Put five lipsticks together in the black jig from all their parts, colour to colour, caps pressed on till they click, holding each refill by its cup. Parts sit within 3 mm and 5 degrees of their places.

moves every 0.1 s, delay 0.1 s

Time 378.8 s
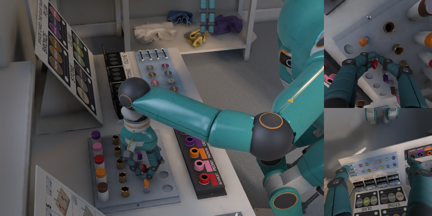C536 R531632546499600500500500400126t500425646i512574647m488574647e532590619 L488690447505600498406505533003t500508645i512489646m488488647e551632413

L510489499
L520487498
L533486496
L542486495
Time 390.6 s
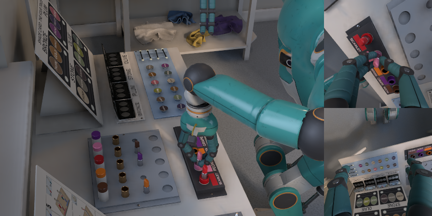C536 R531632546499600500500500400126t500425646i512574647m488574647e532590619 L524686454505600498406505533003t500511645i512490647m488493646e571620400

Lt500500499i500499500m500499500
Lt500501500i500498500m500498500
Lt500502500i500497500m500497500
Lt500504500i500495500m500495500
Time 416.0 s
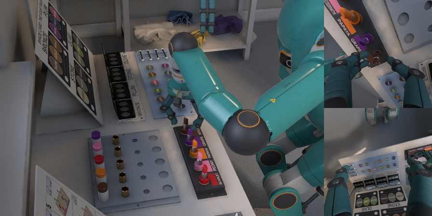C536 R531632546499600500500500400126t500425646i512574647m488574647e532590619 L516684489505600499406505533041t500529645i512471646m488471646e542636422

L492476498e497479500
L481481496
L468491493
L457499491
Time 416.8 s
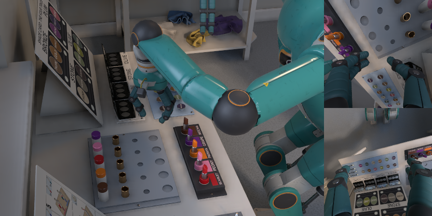C536 R531632546499600500500500400126t500425646i512574647m488574647e532590619 L494675485506600499406506533041t500529645i512471646m488471646e536629429

L456514490
L463514492
L474513495
L484511497
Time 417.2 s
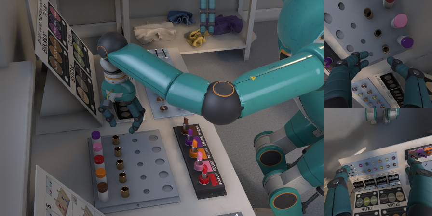C536 R531632546499600500500500400126t500425646i512574647m488574647e532590619 L474680481506600499406506533041t500529645i512471646m488471646e530630439

L492508498
L497505499
hold
L500501501
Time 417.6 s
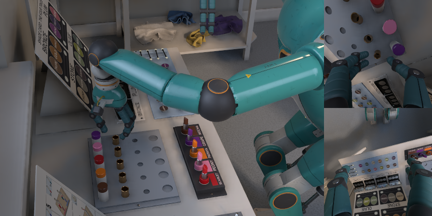C536 R531632546499600500500500400126t500425646i512574647m488574647e532590619 L468685480505600499406506533041t500529645i512471646m488471646e529631442

hold
hold
hold
L500506500t500495500i500505500m500505500
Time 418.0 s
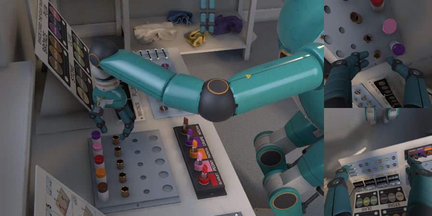C536 R531632546499600500500500400126t500425646i512574647m488574647e532590619 L468685480505600498406505533041t500529645i512471646m488471646e529632442

L501512500
L501513500t500495500m500505500
L500510500t500495500i500504500m500505500
L500506500t500495500i500504500m500505500
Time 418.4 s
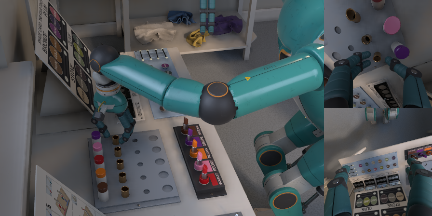C536 R531632546499600500500500400126t500425646i512574647m488574647e532590619 L468689480505600499406505533031t500524645i512476646m488476646e529633442

Lt500495500i500504500m500505500
Lt500495500i500504500m500505500
Lt500496500i500504500m500505500
Lt500496500i500504500m500505500
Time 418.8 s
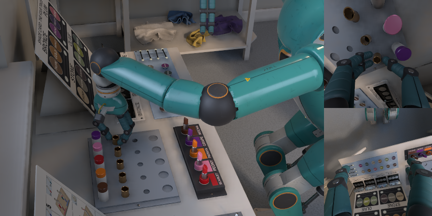C536 R531632546499600500500500400126t500425646i512574647m488574647e532590619 L468690480505600499406505533019t500518645i512481646m488482646e529634442

Lt500496500i500504500m500505500
Lt500496500i500504500m500505500
Lt500495500i500504500m500505500
Lt500499500i500501500m500501500
Lt500497498i500502499m500502499
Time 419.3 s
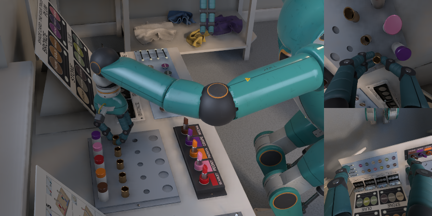C536 R531632546499600500500500400126t500425646i512574647m488574647e532590619 L468690480505600499406505533011t500514646i512485647m488487647e529634442

Lt500494497i500505498m500505498
L500497500
L501493500t500494498m500505498
L509487502
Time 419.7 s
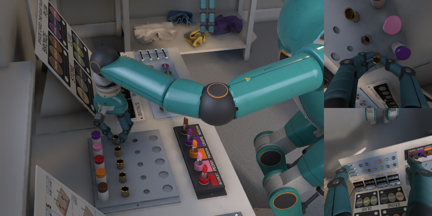C536 R531632546499600500500500400126t500425646i512574647m488574647e532590619 L469689480505600498406505533009t500513645i512485646m488488647e529634442

L520484504
L532482507
L541481509
L546481510
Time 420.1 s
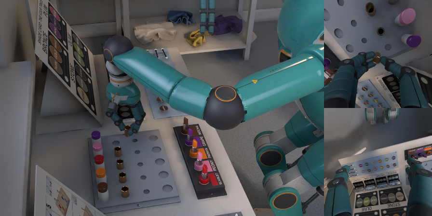C536 R531632546499600500500500400126t500425646i512574647m488574647e532590619 L477683482504600498406505533009t500513645i512485646m488489646e532632436

L547482510
L547483511
L547485511e510486486
L544488510e510481486
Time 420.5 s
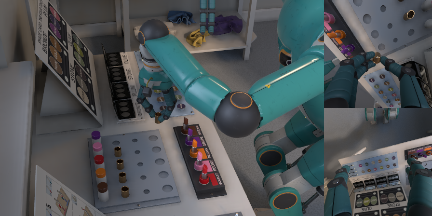C536 R531632546499600500500500400126t500425646i512574647m488574647e532590619 L500674486504600498406504533009t500513645i512485646m488489646e538629427

L539492509e507487491
L529497506
L518501504
L508503503
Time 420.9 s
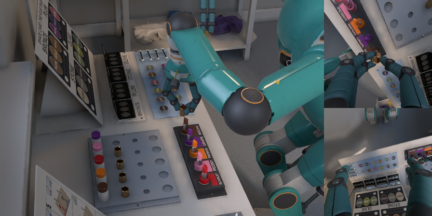C536 R531632546499600500500500400126t500425646i512574647m488574647e532590619 L515671489504600498406505533009t500513645i512485646m488489646e541624422

L502503501
L500502500
L500501500
hold
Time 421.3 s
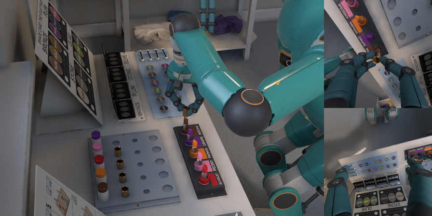C536 R531632546499600500500500400126t500425646i512574647m488574647e532590619 L516672489505600499406505533009t500513645i512485646m488489646e541624422

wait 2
L500502500
L500504500
L500507500
L500509500
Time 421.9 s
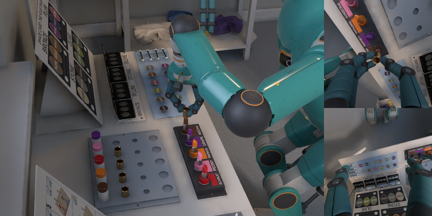C536 R531632546499600500500500400126t500425646i512574647m488574647e532590619 L516674490505600499406505533009t500513645i512485646m488489646e541625422

L500511500
L500512501
L500511501
L500509500
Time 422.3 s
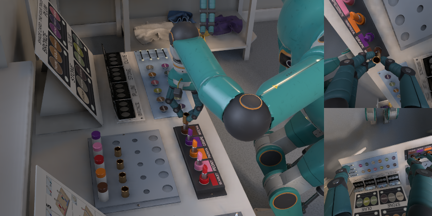C536 R531632546499600500500500400126t500425646i512574647m488574647e532590619 L516678490505600499406505533009t500513645i512485646m488489646e542627422

L500509500
L500510500
L500508500
L500505500
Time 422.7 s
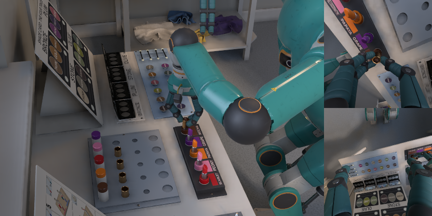C536 R531632546499600500500500400126t500425646i512574647m488574647e532590619 L516683490505600499406505533009t500513645i512485646m488489646e542629422

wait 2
Lt500496499i500504499m500503499
Lt500499500i500501500m500501500
Lt500501500i500499500m500499500
Lt500502500i500498500m500498500
Lt500503500i500496500m500497500
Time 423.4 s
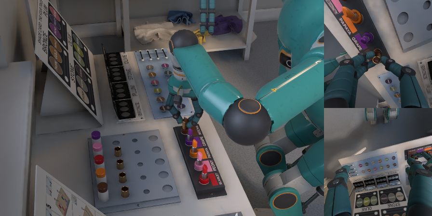C536 R531632546499600500500500400126t500425646i512574647m488574647e532590619 L516683490505600499406505533011t500514646i512484647m488488647e542630422

Lt500504500i500495500m500495500
Lt500512500i500488500m500487500
Lt500513500m500486500
Li500493500
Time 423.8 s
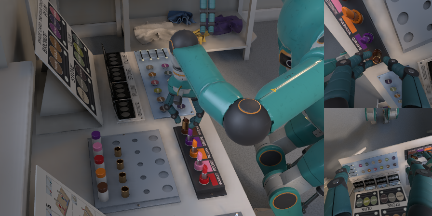C536 R531632546499600500500500400126t500425646i512574647m488574647e532590619 L516684490505600499406505533028t500523646i512476647m488479647e542630421

Lm500495500
hold
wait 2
L500496500
L500490500
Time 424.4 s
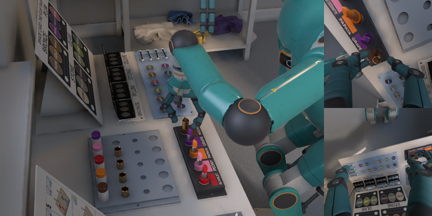C536 R531632546499600500500500400126t500425646i512574647m488574647e532590619 L516683490505600499406505533041t500530646i512472647m488472647e542630421

L500483500
L497479499
L486485493
L473493487
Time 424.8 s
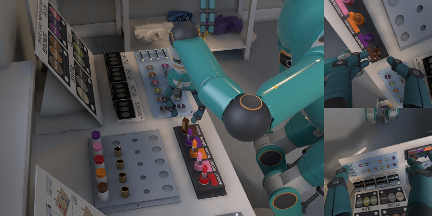C536 R531632546499600500500500400126t500425646i512574647m488574647e532590619 L516677489505600499406505533041t500530646i512472647m488472647e542627422

L464500482
L459503479
L457506478
L457507479
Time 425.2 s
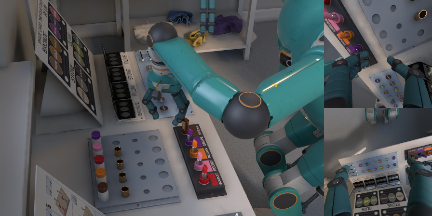C536 R531632546499600500500500400126t500425646i512574647m488574647e532590619 L501676482506600499406506533041t500530646i512472647m488472647e541626423

L457508479
L458509479
L462510481
L468510484
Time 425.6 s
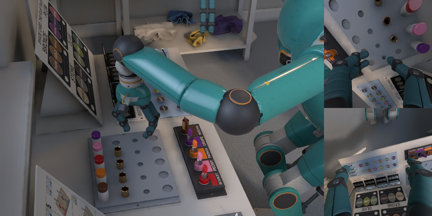C536 R531632546499600500500500400126t500425646i512574647m488574647e532590619 L484679474506600499406506533041t500530646i512472647m488472647e537628428

L477510489
L486510494
L493507497
L498504499
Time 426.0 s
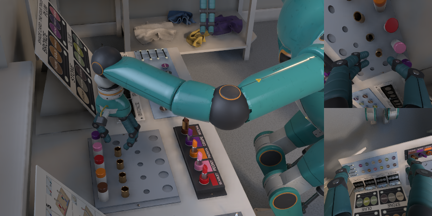C536 R531632546499600500500500400126t500425646i512574647m488574647e532590619 L472683468506600499406506533041t500530646i512472647m488472647e533629433

L500502500
hold
hold
hold
hold
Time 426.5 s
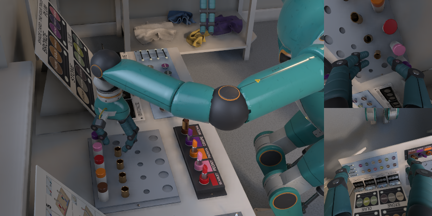C536 R531632546499600500500500400126t500425646i512574647m488574647e532590619 L471685468505600499406505533041t500530646i512472647m488472647e533630433

L500506500t500495500i500505500m500505500
L500512500
L500513500t500495500i500505500m500505500
L500510500t500495500i500505500m500505500
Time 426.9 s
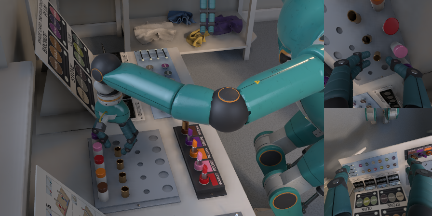C536 R531632546499600500500500400126t500425646i512574647m488574647e532590619 L471688468505600499406505533033t500525646i512476647m488476647e533631433

L500506500t500495500i500505500m500505500
Lt500495500i500505500m500505500
Lt500495500i500505500m500505500
Lt500495500i500505500m500505500
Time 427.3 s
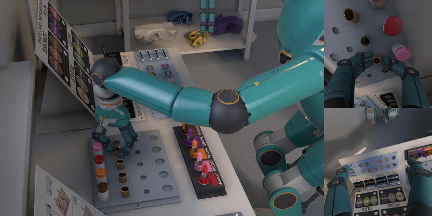C536 R531632546499600500500500400126t500425646i512574647m488574647e532590619 L471690468505600499406505533021t500520646i512481647m488481647e534632433

Lt500495500i500505500m500505500
Lt500495500i500505500m500505500
Lt500495500i500505500m500505500
Lt500499500i500501500m500501500
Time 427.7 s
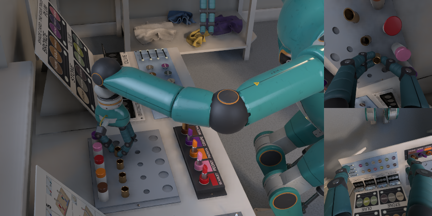C536 R531632546499600500500500400126t500425646i512574647m488574647e532590619 L471690468505600499406505533011t500514646i512486647m488486647e534632433

Lt500496498i500503499m500503499
Lt500493496i500505497m500505497
Lt500493497
L500497500t500493498i500506498m500506498
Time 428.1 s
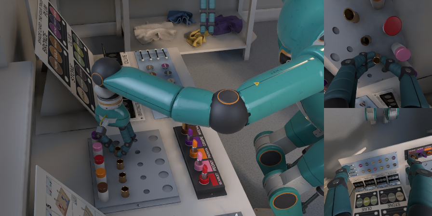C536 R531632546499600500500500400126t500425646i512574647m488574647e532590619 L471690468505600499406505533009t500513645i512487646m488487647e534632433

L502493500t500493498
L510488502i500505499
L520484505
L532481507e513488480
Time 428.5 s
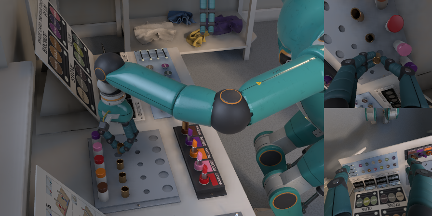C536 R531632546499600500500500400126t500425646i512574647m488574647e532590619 L474686469505600499406505533009t500513646i512487647m488487647e534631432

L541480509
L545481510
L546482510
L547484510
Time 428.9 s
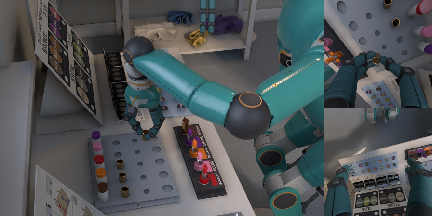C536 R531632546499600500500500400126t500425646i512574647m488574647e532590619 L489679472504600498406504533009t500513646i512487647m488487647e541626422

L547485510
L544488509
L538491508500500499500
L528497507
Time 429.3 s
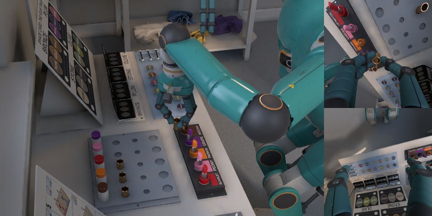C536 R531632546499600500500500400126t500425646i512574647m488574647e532590619 L512672476504600498406504533009t500513646i512487647m488487647e548622415

L519501505
L509504502
L502504500
L500502500
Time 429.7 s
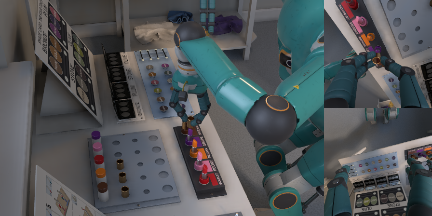C536 R531632546499600500500500400126t500425646i512574647m488574647e532590619 L519672477505600498406505533009t500513646i512487647m488487647e551622413

hold
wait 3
L500501500
L500503500
L500507500
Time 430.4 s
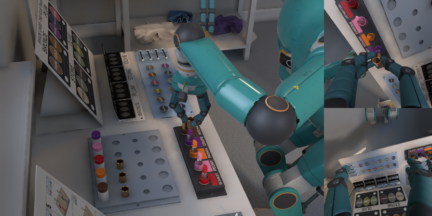C536 R531632546499600500500500400126t500425646i512574647m488574647e532590619 L519673477505600498406505533009t500513646i512487647m488487647e551622413

L500510500
L500511500
L500512500
L500511501
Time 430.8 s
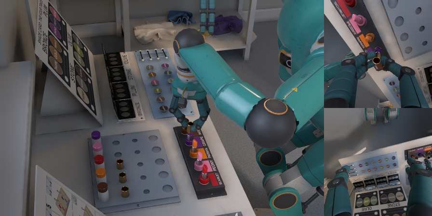C536 R531632546499600500500500400126t500425646i512574647m488574647e532590619 L519677477505600498406505533009t500513646i512487647m488487647e551624413

L500510501
L500509500
L500509499
L500508500
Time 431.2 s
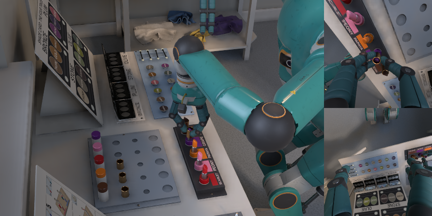C536 R531632546499600500500500400126t500425646i512574647m488574647e532590619 L519682478505600498406505533009t500513646i512487647m488487647e551626413

L500505500e501499499
L500502500e500497500
hold
hold
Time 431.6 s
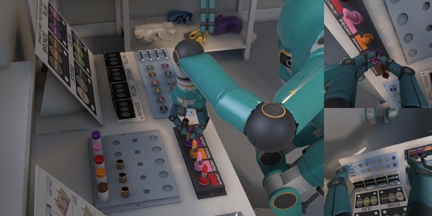C536 R531632546499600500500500400126t500425646i512574647m488574647e532590619 L519683478505600498406505533009t500513646i512487647m488487647e551626413

hold
Lt500495498i500504498m500504498
Lt500498499i500502499m500501499
Lt500501500i500499500m500499500
Lt500502500i500498500m500498500
Lt500503500i500496500m500497500
Lt500504500i500495500m500496500
Lt500511500i500489500m500489500
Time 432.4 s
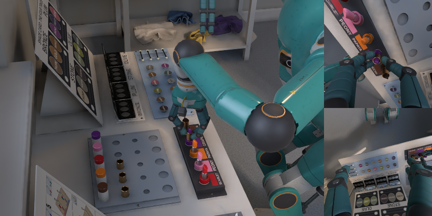C536 R531632546499600500500500400126t500425646i512574647m488574647e532590619 L519683478505600498406505533014t500515646i512485647m488485647e551626413

Lt500513500i500488500m500488500
hold
Lm500495500
hold
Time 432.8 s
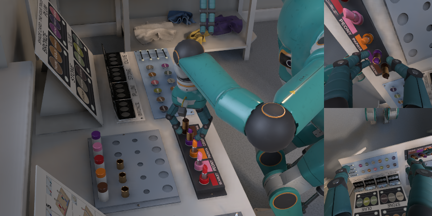C536 R531632546499600500500500400126t500425646i512574647m488574647e532590619 L519683478505600498406505533039t500529646i512473647m488473647e551626413

hold
hold
L500495500
L500490500
L500483500
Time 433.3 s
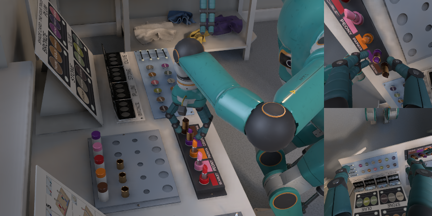C536 R531632546499600500500500400126t500425646i512574647m488574647e532590619 L519682478505600498406505533041t500530646i512471647m488472647e551626413

L497479498
L486485493
L474494487
L464500483
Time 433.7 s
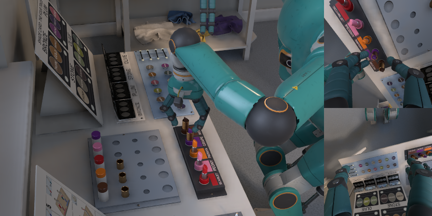C536 R531632546499600500500500400126t500425646i512574647m488574647e532590619 L516675476505600498406505533041t500530646i512471647m488472647e551623413

L458503480
L457506478
L457507478
L457508479
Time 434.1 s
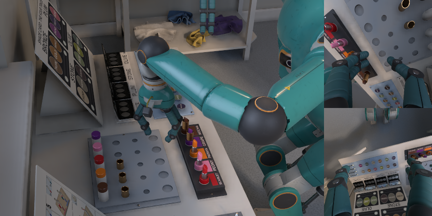C536 R531632546499600500500500400126t500425646i512574647m488574647e532590619 L496677467506600499406506533041t500530646i512471647m488472647e547625416

L458509480
L462510482
L468511484
L477510489
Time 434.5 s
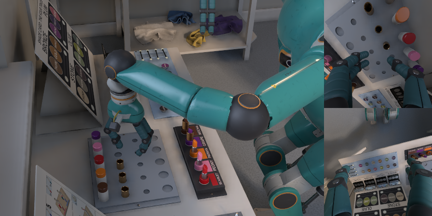C536 R531632546499600500500500400126t500425646i512574647m488574647e532590619 L480680460506600499406506533041t500530646i512471647m488472647e541627422

L486510493
L493507497
L498505499
hold
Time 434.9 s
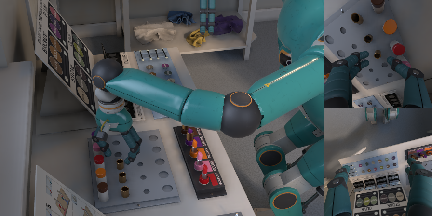C536 R531632546499600500500500400126t500425646i512574647m488574647e532590619 L473684456505600498406506533041t500530646i512471647m488472647e538629426

hold
hold
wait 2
L500506500t500494500i500505500m500505500
L500512501
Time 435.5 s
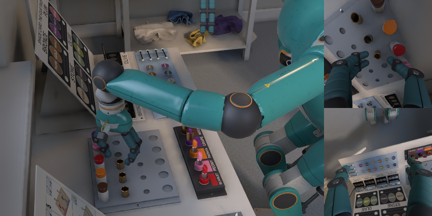C536 R531632546499600500500500400126t500425646i512574647m488574647e532590619 L473685456505600498406505533041t500529646i512472647m488472647e538629426

L500513501t500494500i500505500m500505500
L500509500t500494500i500505500m500505500
L500505500t500494500i500505500m500505500
L500503500t500494500i500505500m500505500
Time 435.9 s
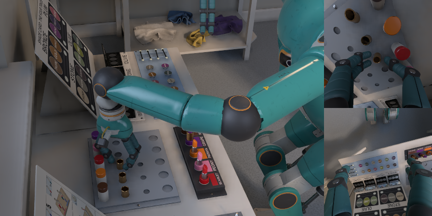C536 R531632546499600500500500400126t500425646i512574647m488574647e532590619 L473690456505600498406505533026t500521646i512478647m488478647e538631426

Lt500494500i500505500m500505500
Lt500494500i500505500m500505500
Lt500494500i500505500m500505500
Lt500494500i500505500m500505500
